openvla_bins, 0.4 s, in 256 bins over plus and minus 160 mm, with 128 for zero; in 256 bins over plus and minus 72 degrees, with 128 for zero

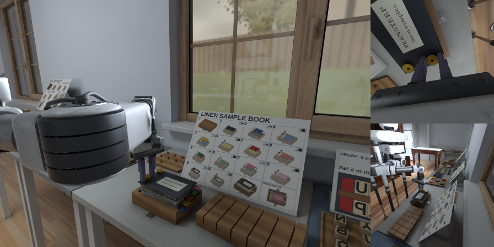R -123 168 644, 0 98 21, -72 15 -68, 25. Base. Camera 392, -1 -98 -21

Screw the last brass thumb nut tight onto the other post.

128 128 128 128 210 146 29 128 128 128
